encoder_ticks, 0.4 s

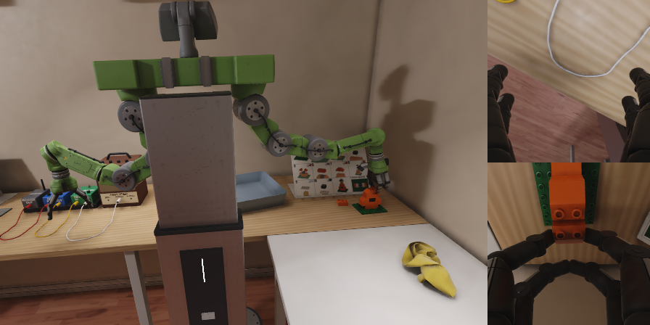R joints 77 36 28 35 146 103 68, 209 -812 112, 2 -22 -98, 100 3 1, 24, tips 18 -19 146, 18 21 146, -18 5 140, -18 -4 140. L joints 79 -23 72 66 64 -153 106, 155 567 136, 0 0 -100, 51 -86 0, 126, tips 18 74 147, 18 -74 147, -18 -74 147, -18 74 147. Torso joints 744. Base. Camera -912 -102 673, 94 -6 -33, -8 -100 -4
2930,2454,2364,2441,3711,3220,2826,24,18,-19,146,18,21,146,-18,5,140,-18,-4,140,2942,1789,2862,2798,2779,307,3259,126,18,74,147,18,-74,147,-18,-74,147,-18,74,147,744,0,0,2048

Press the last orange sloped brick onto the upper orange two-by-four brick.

2931,2455,2360,2438,3715,3216,2823,10,18,15,126,17,-28,113,-18,-23,121,-18,24,120,2942,1789,2862,2798,2779,307,3259,126,18,74,147,18,-74,147,-18,-74,147,-18,74,147,744,0,0,2048
